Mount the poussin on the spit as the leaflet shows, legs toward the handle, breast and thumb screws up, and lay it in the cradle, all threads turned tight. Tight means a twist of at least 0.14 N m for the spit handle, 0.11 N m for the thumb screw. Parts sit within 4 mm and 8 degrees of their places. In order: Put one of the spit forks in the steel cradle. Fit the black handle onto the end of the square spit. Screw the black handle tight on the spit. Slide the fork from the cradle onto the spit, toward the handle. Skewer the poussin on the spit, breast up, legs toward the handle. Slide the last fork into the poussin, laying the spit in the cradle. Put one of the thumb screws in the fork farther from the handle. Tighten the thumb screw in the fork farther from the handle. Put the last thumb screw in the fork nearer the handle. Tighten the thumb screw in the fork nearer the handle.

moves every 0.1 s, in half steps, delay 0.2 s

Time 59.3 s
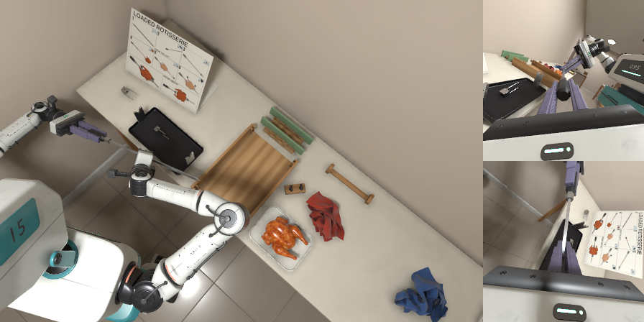C570 R429772349476574563531445577007e513704280 L392772364591496460463450421027e298755326

L500500500600496456500
L500500500600496458500
L500500500600496456500e504514495
L500500500590496461500
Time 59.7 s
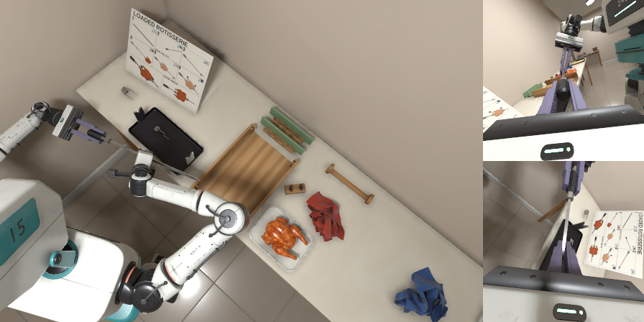C570 R429772349476574563531445577007e513704280 L392772364591496460463531413027e299759324

L500500500573496469500
L500500500547498480500
L500500500521500492500
hold
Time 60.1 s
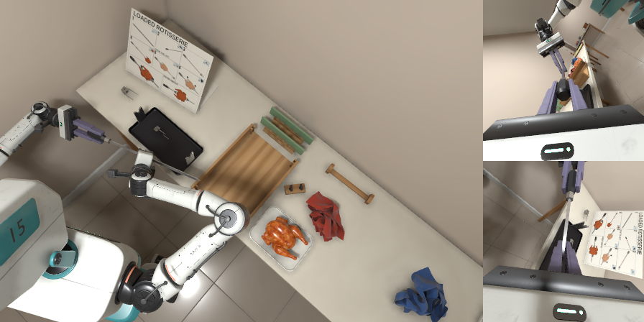C570 R429772349476574563531445577007e513704280 L392772364592496460481584448027e299762323

hold
L500500500499500502512
hold
L500500500500500500500
hold
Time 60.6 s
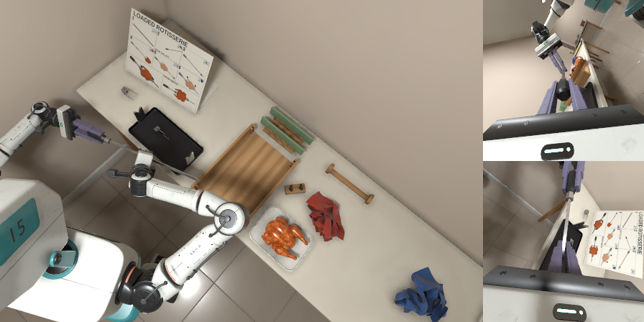C570 R429772349476574563531445577007e513704280 L392772364592496460483586453027e300763323

hold
hold
L501500498495500503500
L500500500476500510500
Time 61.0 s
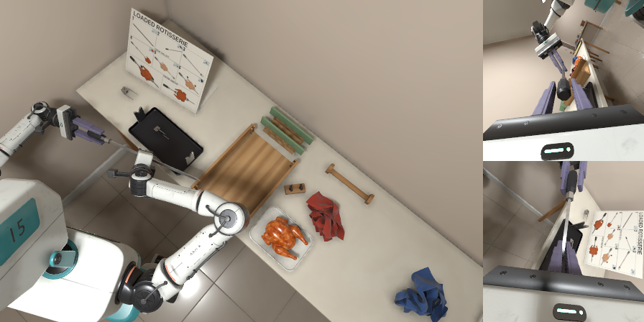C570 R429772349476574563531445577007e513704280 L392772364592496460483586453039e300763323

L500500500453502520500
L500500500427504531500
L500500500409504540500e494478507
L498498499402504543500
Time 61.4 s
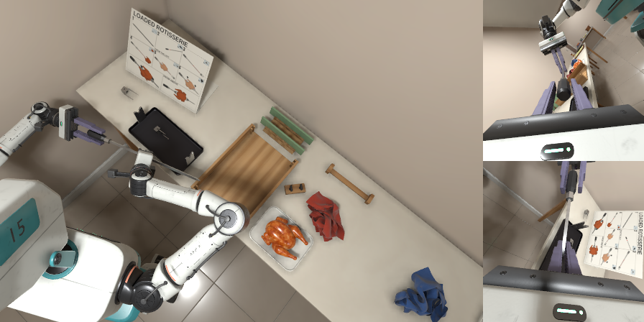C570 R429772349476574563531445577007e513704280 L392772364592496460473569432039e299762323

L498500499400504544500
L500500500398504543500
L500500500398504543500e498478508
L500500500400504544500
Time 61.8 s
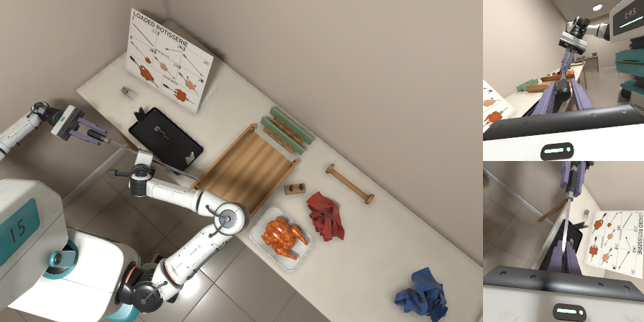C570 R429772349476574563531445577007e513704280 L392772364591497460459494409039e299758325

L500500500400504544500
L500500500400504542500
L500500500400504542500e499480504
L500500500400504544500
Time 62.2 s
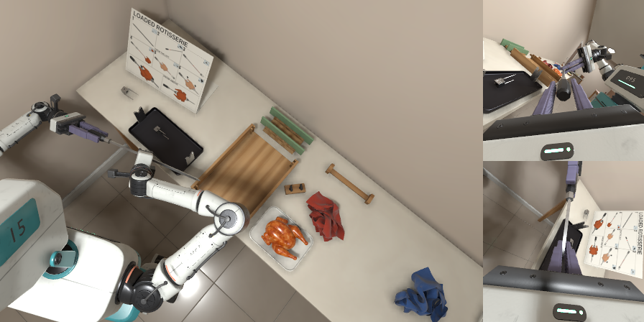C570 R429772349476574563531445577007e513704280 L392772364591496460472422445039e298754326

L500498500400504544500
L500500500400504544500
L500500500398504543500e502480507
L500500500398504543500
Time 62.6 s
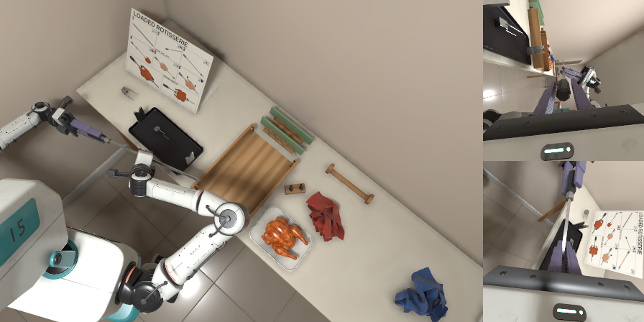C570 R429772349476574563531445577007e513704280 L392772364592496460503401517039e298750327

L501500498400504544500
L501500498400504544500
L500500500400504544500e504478507
L500500500400504542500
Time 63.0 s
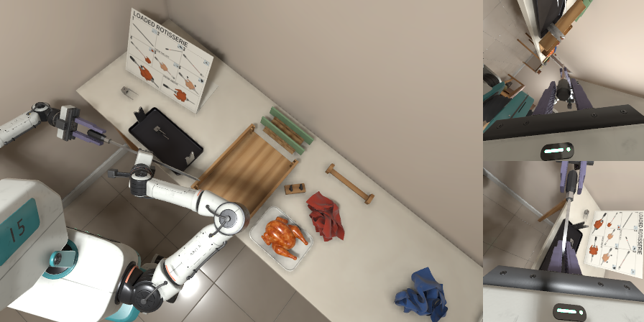C570 R429772349476574563531445577007e513704280 L392772364592496460532447579039e299746329

L500500500400504542500
L500500500398504543500
L500500500398506543500e512476510
L500498500400506542500
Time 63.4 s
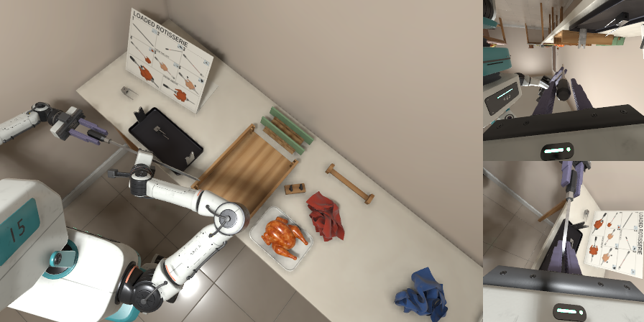C570 R429772349476574563531445577007e513704280 L392772364592496461539527588039e300742330

L500498500405504541500
L500502500419504535500
L500500500438502526461
L500500500466502515500
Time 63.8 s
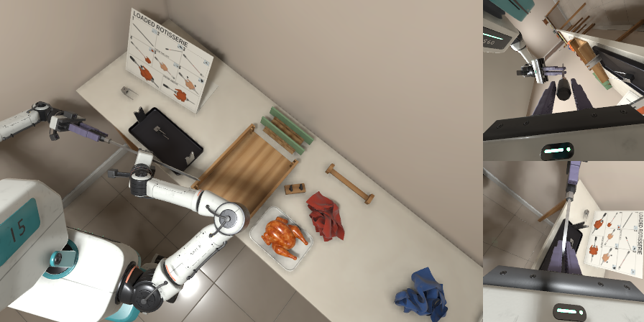C570 R429772349476574563531445577007e513704280 L392772364592496460522588542039e301738332

hold
L501500498500500500500
hold
hold
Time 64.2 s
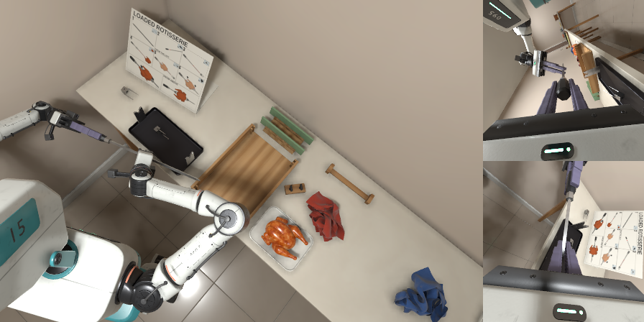C570 R429772349476574563531445577007e513704280 L392772364592497460513597522027e302736332

L500500500504500499500
L500500500524500490500
L500500500547498480500
L500500500573496469500
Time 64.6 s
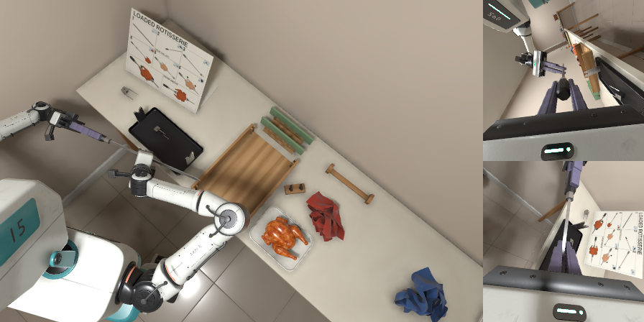C570 R429772349476574563531445577007e513704280 L392772364592496460515596525027e302737332

L501500498593496460500e495512496
L500500500600496458500
L500500500600496458500
L500502500600496456500
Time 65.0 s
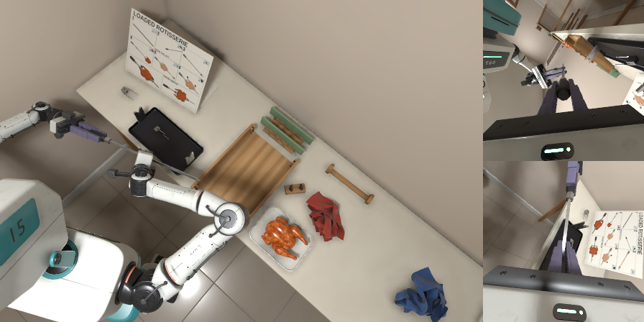C570 R429772349476574563531445577007e513704280 L392772364592496460534559573027e301739331

L500502500602496457500
L500500500602496457500e494512492
L501500498601496458500
L501500498600496458500
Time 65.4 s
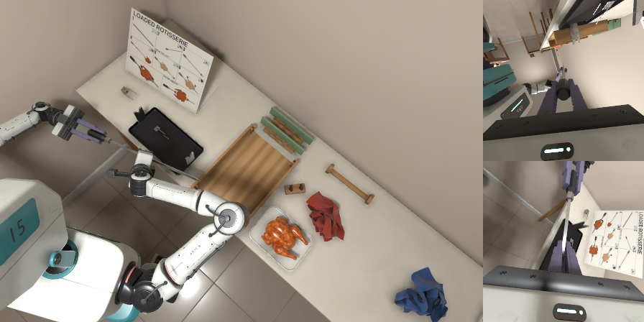C570 R429772349476574563531445577007e512704280 L392772364592496460538479590027e300744330

L500500500600496456500
L500500500602496457500e499516496
L500500500602494457500
L501502498601494458500
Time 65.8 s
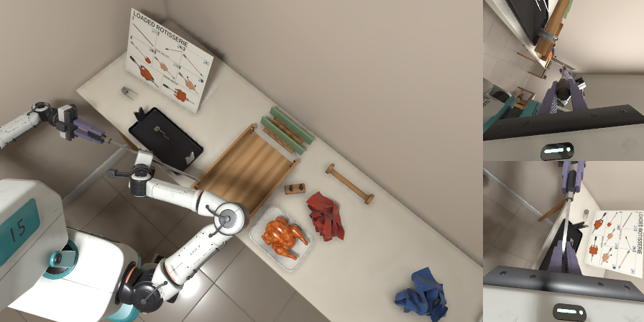C570 R429772349476574563531445577007e512704280 L392772364591496460517414547027e299748328

L500502500600496458500e499512496
L502500501600496458500
L502500501602496457500
L500500500602496457500
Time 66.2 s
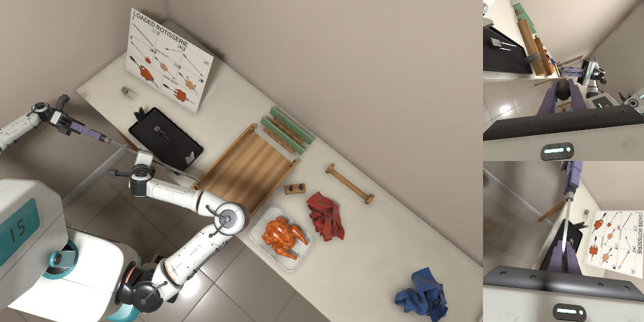C570 R429772349476574563531445577007e513704280 L392772364591496460484405474027e298751327

L500500500601496458500
L500500500601494458500e499514496
L501502498600496456500
L500500500602496457500
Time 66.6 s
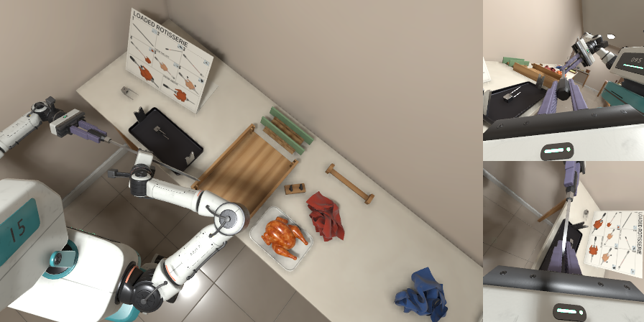C570 R429772349476574563531445577007e513704280 L392772364591496460462460417027e299755326

L500500500601494458500e498514493
L502500499600496458500
L502500501597496459500
L500500500583496466500
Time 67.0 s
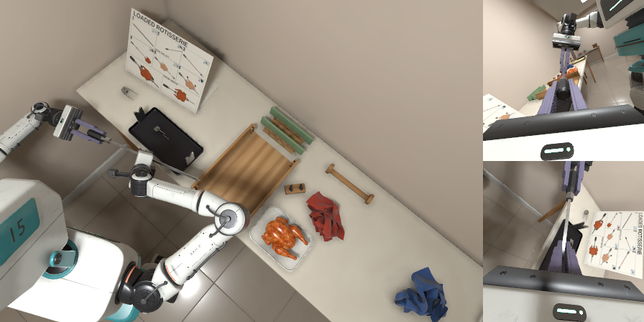C570 R429772349476574563531445577007e513704280 L392772364592496460465541416027e299759324

L500500500562496474500
L500500500533498487500e498500499
hold
L500500500502500501500
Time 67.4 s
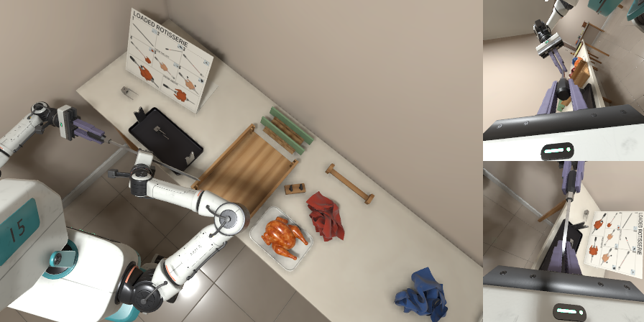C570 R429772349476574563531445577007e513704280 L392772364592496460482585451027e300763323

hold
L500500500500500500512
hold
hold
hold
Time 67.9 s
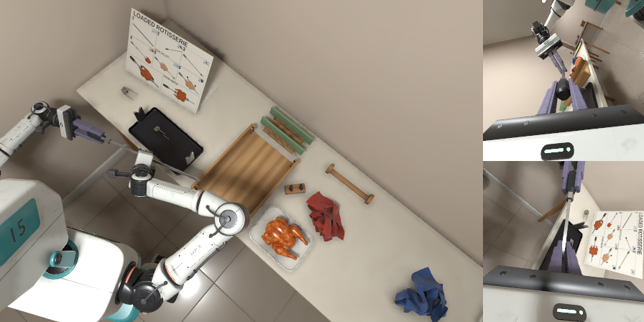C570 R429772349476574563531445577007e513704280 L392772364591496460483586452027e300763323

hold
hold
L500500500497500503500
L501500498476500510500
